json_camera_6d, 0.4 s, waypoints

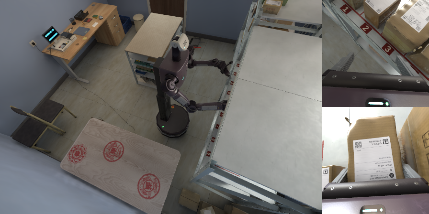R 752 92 1473, 58 59 56, -44 81 -40, 108. L 725 -361 1681, 63 23 74, 26 84 -48, 108. Base. Camera 1748, -8 -48 -87
{"right": {"position": [0.752, 0.092, 1.473], "rotation": [0.682, 0.013, -0.731, -0.439, 0.806, -0.396], "gripper": 0.108}, "left": {"position": [0.725, -0.361, 1.681], "rotation": [0.736, -0.491, -0.465, 0.256, 0.839, -0.480], "gripper": 0.108}, "base": [0.000, 0.000, 0.000]}

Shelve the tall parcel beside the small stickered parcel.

{"right": {"position": [0.756, 0.097, 1.478], "rotation": [0.680, 0.011, -0.733, -0.439, 0.807, -0.395], "gripper": 0.098}, "left": {"position": [0.725, -0.361, 1.681], "rotation": [0.736, -0.491, -0.465, 0.256, 0.839, -0.481], "gripper": 0.108}, "base": [0.000, 0.000, 0.000]}
